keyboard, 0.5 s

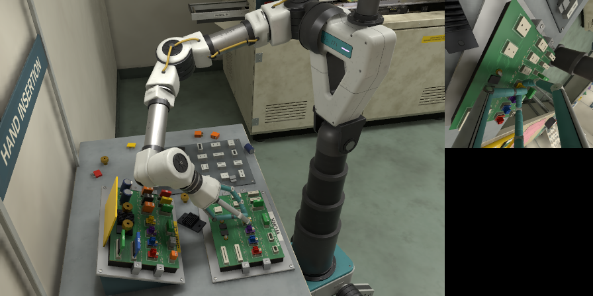R 50 849 772, 61 78 14, 76 -63 16, 18, tips 0 15 189, 14 8 200, -14 8 201. Base. Camera 892, 0 61 79, 100 1 0

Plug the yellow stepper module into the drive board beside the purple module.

> a11 r33 w10 k3 q5 x4 thumb 0 -4 1
